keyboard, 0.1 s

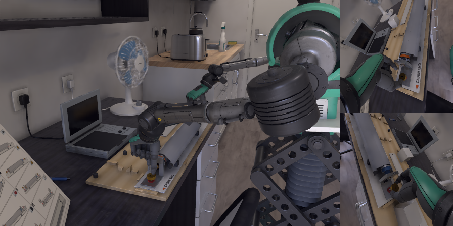R 119 443 1261, 1 100 0, -93 1 -36, 11, tips 15 28 124, 15 64 125, 7 45 63, -10 42 56, -22 42 51. L -58 436 772, 1 100 0, 32 -1 -95, 21, tips 15 -22 124, 15 -72 125, 7 -44 74, -10 -40 66, -21 -39 59. Base. Camera 511, 0 33 94, 100 0 0

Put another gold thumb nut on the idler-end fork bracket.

R> x11
